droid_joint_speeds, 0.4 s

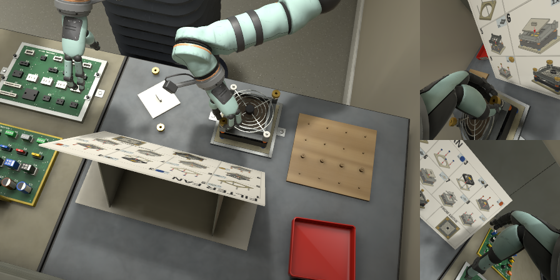R joints 121 25 -119 104 -126 59 -81, 461 15 245, 0 0 -100, 100 0 0, 81, tips 13 -10 103, 18 89 104, 3 90 105. L joints 39 51 -53 107 76 -132 165, 443 300 102, 1 -1 -100, -43 -90 0, 12, tips 12 -27 104, 20 -52 105, 5 -51 104. Torso joints 376. Base. Camera 843 374 933, -38 -10 -92, -25 97 0

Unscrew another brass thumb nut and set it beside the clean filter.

[0.00, 0.00, 0.00, 0.01, 0.00, 0.00, 0.00, 0.00, 0.000, 0.000, 0.000, 0.000, 0.000, 0.000, 0.000, 0.000, 0.000, 0.03, 0.04, 0.03, 0.06, 0.11, -0.10, 0.06, 1.00, -0.002, 0.016, 0.006, 0.000, -0.006, 0.002, 0.002, -0.008, 0.003, 0.000, 0.000, 0.000, 0.000]
